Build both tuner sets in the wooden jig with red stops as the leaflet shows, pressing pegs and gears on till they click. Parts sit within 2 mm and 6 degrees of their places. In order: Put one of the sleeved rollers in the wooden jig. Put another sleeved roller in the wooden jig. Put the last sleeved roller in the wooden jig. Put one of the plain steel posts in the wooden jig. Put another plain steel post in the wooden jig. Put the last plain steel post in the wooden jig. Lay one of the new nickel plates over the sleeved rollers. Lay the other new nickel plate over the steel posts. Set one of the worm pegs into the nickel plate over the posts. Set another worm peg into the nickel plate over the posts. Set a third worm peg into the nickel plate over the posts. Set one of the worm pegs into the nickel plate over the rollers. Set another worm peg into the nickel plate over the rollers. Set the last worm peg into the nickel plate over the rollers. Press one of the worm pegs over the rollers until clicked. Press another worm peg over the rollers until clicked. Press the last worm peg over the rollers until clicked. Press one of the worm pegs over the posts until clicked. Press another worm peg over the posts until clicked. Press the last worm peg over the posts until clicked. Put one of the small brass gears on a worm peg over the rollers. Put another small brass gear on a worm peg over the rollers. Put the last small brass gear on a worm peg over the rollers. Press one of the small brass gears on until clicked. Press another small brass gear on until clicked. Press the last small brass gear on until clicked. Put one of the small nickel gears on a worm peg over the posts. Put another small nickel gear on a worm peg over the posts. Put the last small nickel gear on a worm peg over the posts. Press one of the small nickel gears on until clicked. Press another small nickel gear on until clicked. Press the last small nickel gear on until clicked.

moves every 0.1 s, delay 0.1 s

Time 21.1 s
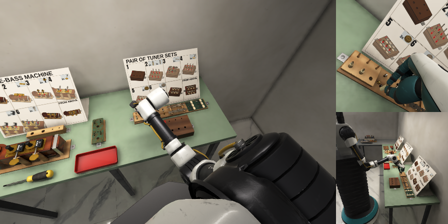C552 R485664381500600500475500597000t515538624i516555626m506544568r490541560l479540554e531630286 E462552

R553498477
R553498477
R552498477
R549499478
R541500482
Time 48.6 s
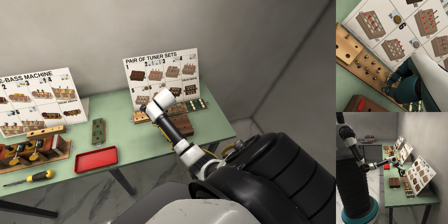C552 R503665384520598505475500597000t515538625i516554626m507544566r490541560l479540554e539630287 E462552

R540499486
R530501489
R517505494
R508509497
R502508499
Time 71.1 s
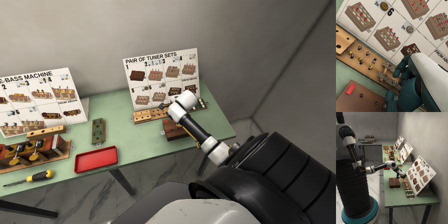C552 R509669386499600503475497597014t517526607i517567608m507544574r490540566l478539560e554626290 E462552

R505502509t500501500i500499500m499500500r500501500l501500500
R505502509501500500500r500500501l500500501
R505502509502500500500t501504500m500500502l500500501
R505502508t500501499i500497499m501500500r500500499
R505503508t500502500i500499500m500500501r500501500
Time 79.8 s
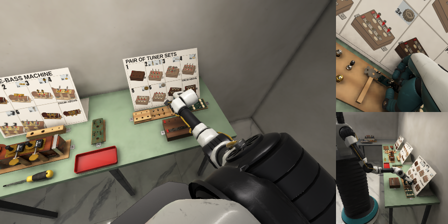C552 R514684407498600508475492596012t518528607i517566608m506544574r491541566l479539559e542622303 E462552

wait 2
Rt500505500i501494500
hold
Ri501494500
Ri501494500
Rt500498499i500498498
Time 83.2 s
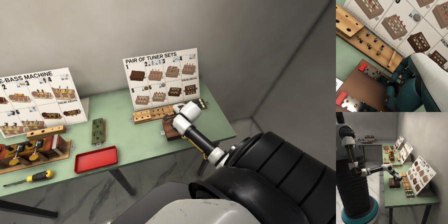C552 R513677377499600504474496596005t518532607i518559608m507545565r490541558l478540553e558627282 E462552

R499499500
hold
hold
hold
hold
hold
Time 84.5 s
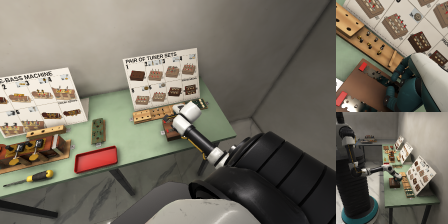C552 R512677377499600504474496596005t518532607i518560609m507545565r490541558l478540553e558627282 E462552

Rt500495501i499504500
hold
Rt500499500i500503500m500500502r500500502l500500501
Rm500499505r500498503
Ri500501499m500499507r500498504l501498503
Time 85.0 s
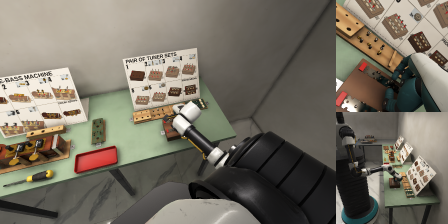C552 R512677377499600504474496596011t518528607i518564609m507545566r490541559l478540553e558627282 E462552

R500495500r500498503l501498503
R501488501t499501499m500500504r500500502l501498503
R505484504499500500500r500500502l500500502
R511485509r500500502l500500502
R517489515498501499500r500500502
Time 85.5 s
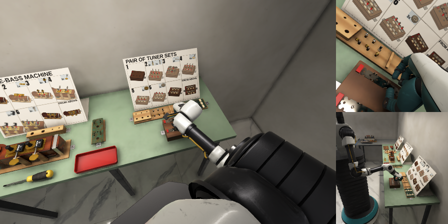C552 R514674379499600503474497596009t517530606i518565608m507544574r490539564l479538557e562625285 E462552

R521491518498501499500l500500501
R520493518498501499500r500501501l500501501
R516494514r500501501
R510496509
hold
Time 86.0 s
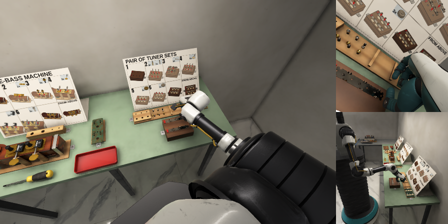C552 R523671386500600500475500597009t517530606i518565608m507544574r490540566l478539559e568619291 E462552

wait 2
R499498499
hold
R500497501t500501500i500499500
R502496503t501503499i501497499m500500498r500500498l501500499
R508497511502500500500t500501500i500499500m500500501r500500501l500500501
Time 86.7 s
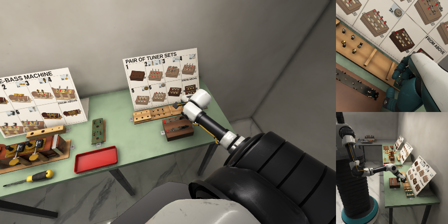C552 R524670387500600500475500597009t517530606i518564608m507544574r490540566l478539559e569618292 E462552

R516503523504500501500t500503499i500497499m500500499r500500499l500500499
R521511530505500501500t500499500i500499500m500500501r500500501l500500501
R522519530506500502500t500502499i500497499m500500499r500500499l501500499
R517525523506500502500t500499500i500500501m500500501r500500501l500500501
R509529513505501501500t500502500i500498500m500500499r500500499l500500499
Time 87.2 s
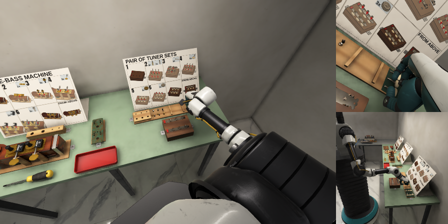C552 R533675399498600507475493596005t518533605i518561607m507543573r490540565l479539559e567617297 E462552

R502527503504500500500t500499501i500500501m500500501r500500501l500500501
R499520499503500500500t500502500i500497499m500500499r500500499l500500499
R499512498t500500501i500500501m500500502r500500501l500500501
hold
Ri500501500
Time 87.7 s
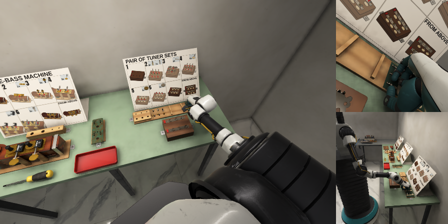C552 R534686401497599512475488596003t517533606i518560608m507543574r490540566l478539559e561620297 E462552

R500500499
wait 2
Rt500504501i500495500
hold
Ri501495500
Ri501495500
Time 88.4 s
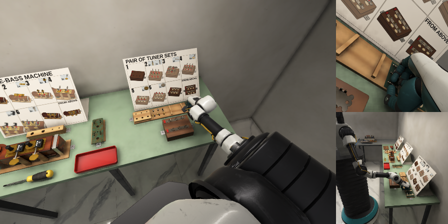C552 R534686401497599512475488596000t518537606i519556608m507543575r490540566l478539560e561620297 E462552

Ri501495500
Rt500502500i500496500
Rt500499500i500501500
Rt500500499i500498499m500500499r500500499l501500499
Rt501502498i501496498m500500497r500500497l501500497
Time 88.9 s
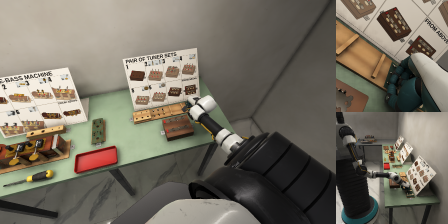C552 R534686401497599512475488596000t518537606i519553608m507543574r490540566l479539559e561620297 E462552

Rt500502499
R499496499500502500500t500503499m500500497r500500497l501500497
R499489499500506500500m500500497r500500497l500500498
R499482498500514501500t500504499i500496498m500500497r500500497l500500498
R498478497500523502500m500500497r500500497l500500498
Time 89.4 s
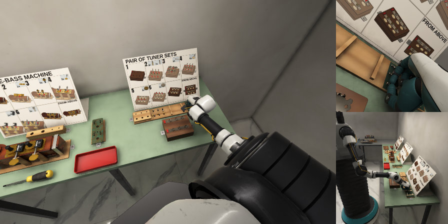C552 R534683401498599512483488598000t518537606i519552608m507543569r490540561l479539555e562620296 E462552

R496478494500529503500
R494479491500531502500m500500497r500501498l500501498
R491483487500531502500
R490487484500531502500
R489491482500531502500m500501498r499501499l500501499
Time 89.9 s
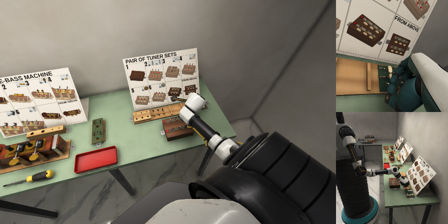C552 R531674396499599513533488593000t517537606i519552608m507544566r490541559l479540553e555624292 E462552

R488495481500531502500
R487497480500532502500
R487499480500532502500
R487499480500532502500
R487500480500531503500
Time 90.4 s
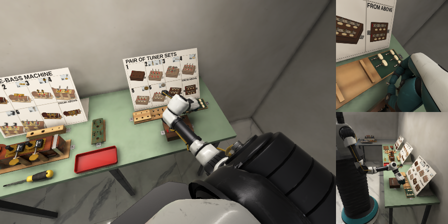C552 R526673386502599514580490559000t517537606i519552608m507545564r490542558l478541552e539629291 E462552

R487499481500531503500
R488499480499531502500
R489501483499525502500
R493505489499513501500
R497506494
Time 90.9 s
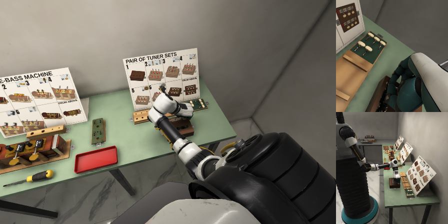C552 R522675379504599512597493525000t517537606i519552608m507545564r490542558l478541552e527628293 E462552

hold
hold
hold
R499502499
R499504499
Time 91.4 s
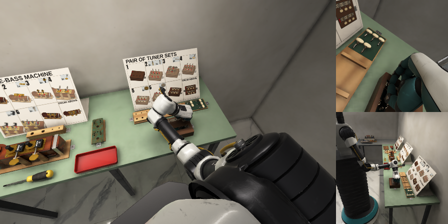C552 R521676379504599512597493525000t517537606i519552608m507545564r490542558l478541552e527628292 E462552

R499504500
hold
hold
hold
Rt500502499i500498498
Rt500501500i500499500
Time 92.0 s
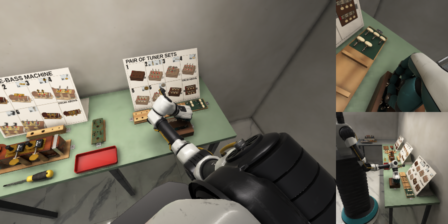C552 R521677379504599512597493525000t517537606i519552608m507545564r490542558l478541552e526628293 E462552

Rt500498500i500502500
Rt500495501i499504500
Rt500492501i499510499m500500502r500500502l500500502
Rt500492502i499507500m500498504r500499504
Rt500494501m500499507l501498505
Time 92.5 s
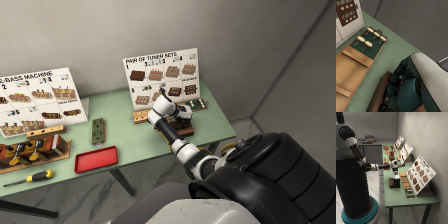C552 R521677379504599512596493525004t517532606i518559608m507544565r490541559l478541553e526628293 E462552

Rt500496500m499500506r500500504
R500495500500497499500m499501505r500501503l500500503
R501488502500491499500r500500502l500500502
R503486507500484498500t500501500m500500502r500500502l500500502
R507491515500476498500t500505500
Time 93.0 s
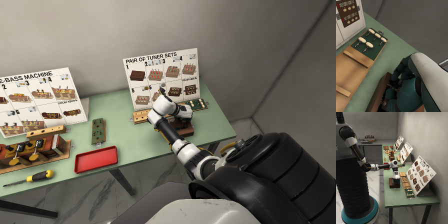C552 R522675380504599512594493533010t517528606i518561608m506544573r490541564l478540558e529629291 E462552

R509496521500471498500t500505500r500500501
R510498524500469498500t500504499r500499501
R510498524501469498500t500502500
R510499524501469497500
R510498524501469497500
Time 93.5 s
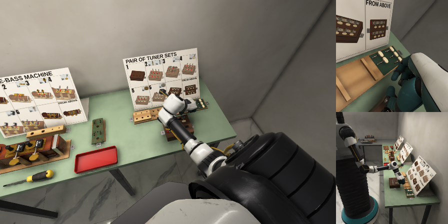C552 R526674390502599512568490573004t517533606i518561608m506543574r490540566l478539559e542628292 E462552

R510498523500469498500
R510498524500469498500
R510500524500468498500
R508505522501468498500
R507512518501469498500
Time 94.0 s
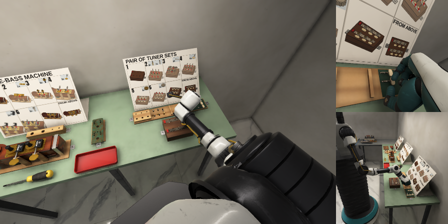C552 R531674402499599512521488597004t517533607i518561608m506543574r490540566l478539559e555622297 E462552

R505518512500470498500
R503521507500471498500
R501520502500478499500
R500517499501488500500
R499510499501496500500
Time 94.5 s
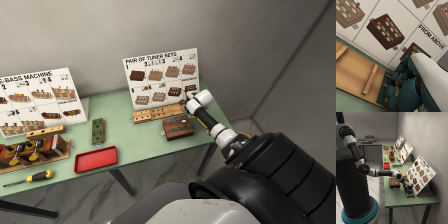C552 R532684407497599511476488596004t517533607i518561608m506543574r490540566l478539559e556619302 E462552

hold
hold
hold
hold
Rt500503500i501494499
R500500499
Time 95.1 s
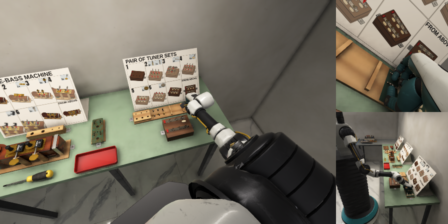C552 R532686407497599512475488596003t517534606i518560608m506543574r490540566l478539559e556619302 E462552

hold
Rt500502500i500495500
Ri500496500
Rt500497500i500500501
Rt500500499i500499499m500500499r500500499l501500499
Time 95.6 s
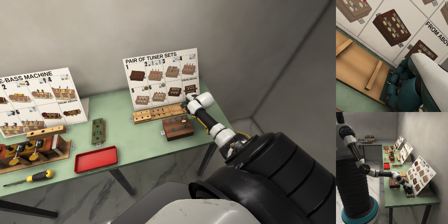C552 R533686407497599512475488596000t517537606i519553608m506543574r490540566l478539559e556619302 E462552

R499499499t501502499i501497498m500500497r500500497l501500497
R499495499500502500500
R499488499500504500500m500500497r500500497l500500497
R498480498500511501500t500503499i500497499m500500497r500500497l500500498
R497475495500520502500m500500497l500501498
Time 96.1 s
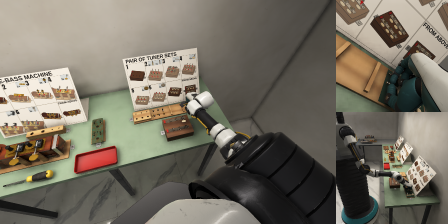C552 R533683407497599512481488597000t518537605i519552607m506544570r490540562l479539555e557619301 E462552

R494474490500528502500m500500497r500500497l501501498
R490477484500532502500t500504499m500500497l500501498
R486483480500533502500i501497498m500500497r500501498l500501498
R483490477500533503500i501496498m500501498
R482495475500533503500
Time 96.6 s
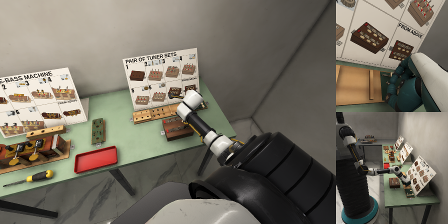C552 R527673398499599513537488592000t518537606i519552608m506544565r490541559l478541552e551625295 E462552

R482497474500533502500r500501499
R483498474500532502500
R483499474500532502500
R483500474500532502500
R482499475499533502500
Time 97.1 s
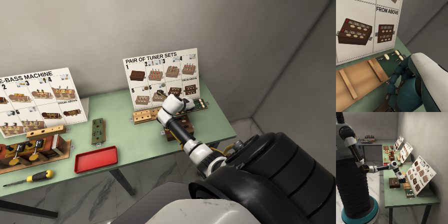C552 R520673387502599514577490563000t518537606i519552608m506544565r490541558l478541552e533629291 E462552

R482499475499532503500
R482499475499530503500
R485501478499524502500
R490504485
R495506492499504500500
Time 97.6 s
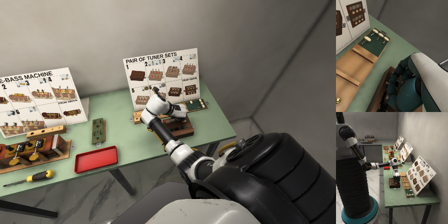C552 R513674377504599512596493525000t518537606i519552608m506544565r490541558l478541552e520628292 E462552

hold
hold
R500498499500500500500
hold
hold
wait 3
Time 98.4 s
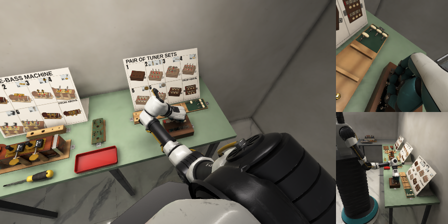C552 R513675376504599511597493525000t518537606i519552608m506544565r490541558l478541552e520628291 E462552

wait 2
R500500498
R500502498
R500503498
R500503499
R500502499
hold
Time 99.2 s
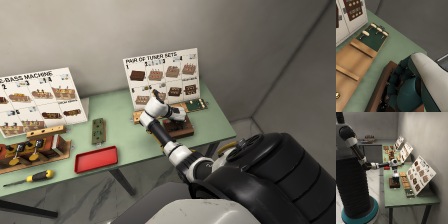C552 R513677376504599511597493525000t518537606i519552608m506544565r490541558l478541552e520628291 E462552

hold
Rt500502499i500498499
Rt499500500i500499500
Rt500498500i500502500
Rt500495501i500505500
Rt500493502i499509500m500499502r500500502l500500502
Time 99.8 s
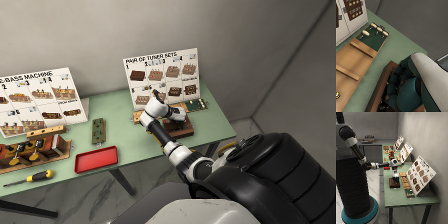C552 R513677376504599511597493525000t518537606i519553608m506545565r490541558l478541552e520628291 E462552

Rt500492502i499507500m500499505l500500503
Rm500499507r500497504l500500503
Rt499495500m500500506r500498504l501498504
R499496500500497500500m500500504
R500489502500493499500r500500502l500499503
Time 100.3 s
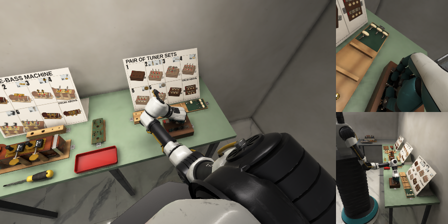C552 R513677376504599511597494525007t518530606i518561608m506543572r490539563l479540557e520628291 E462552

R504487509501486498500t499498500r500500502l500500502
R510490519501477498500t500504500m500500501
R514496526500471497500t500505500r500501501
R516497529500468497500r500501501
R515498530500467497500
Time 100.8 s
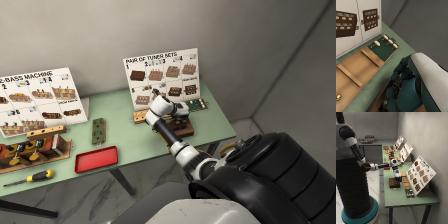C552 R517674385503599512583491555006t517531607i518561608m506543574r490540565l479539559e530629291 E462552

R515498530501467498500t500501500
R515498530501468498500
R515497530501468498500
R515498530500468498500
R515498530500467498500
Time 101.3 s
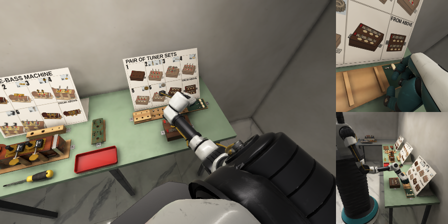C552 R525674399500599513541488590004t517533607i518561608m506543574r490540566l479539559e546625296 E462552

R515502530500467497500
R513508527501467498500
R510516520501470498500
R506522512501473498500
R502523505501480499500
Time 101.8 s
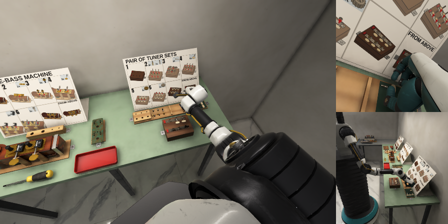C552 R531679412498599512489488599004t517533607i518561608m506543574r490540566l479539559e552618305 E462552

R501519501500489500500
R500512498
hold
hold
hold
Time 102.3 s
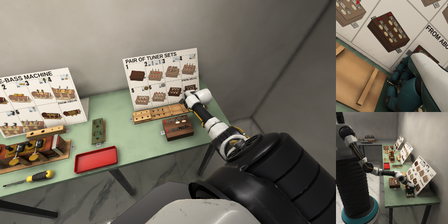C552 R531686413497599511475488596004t517534606i518561608m506543574r490540566l479539559e550618308 E462552

Rt501499501
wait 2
Rt500504501i500495500
hold
Ri500495500
Ri501495500
Ri501495500
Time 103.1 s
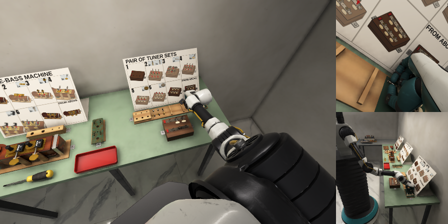C552 R531686413497599511475488596000t517537606i519555608m506543574r490540566l479539559e550618308 E462552

Rt501502500i500499500
Rt501502500
Rt501500499i500498499
Rt501502498i501495497m500500498r500501498l500500498
Rm500500497r500500497
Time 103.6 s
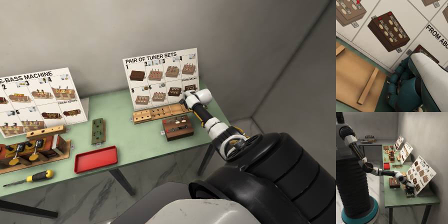C552 R531686413497599511475488596000t517538606i519553608m506543574r490540565l479540559e550618308 E462552

R499496499i501496498m500500497r500500497l501500497
R499489499501501500500m500500497r500500497
R499481497501507500500t500503499m500500497r500500497l501501498
R497473494500517501500m500500497r500500497l500500498
R492472488500526502500
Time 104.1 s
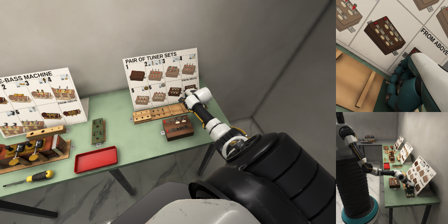C552 R531680412497599512484488598000t518538606i519553608m507543568r490540560l479540555e552619305 E462552

R486475482500530502500m500500497r500501498l500500498
R483484476500530502500
R481491473500530502500
R480496471500531503500m500501498r499501499l500501499
R480498471500531503500
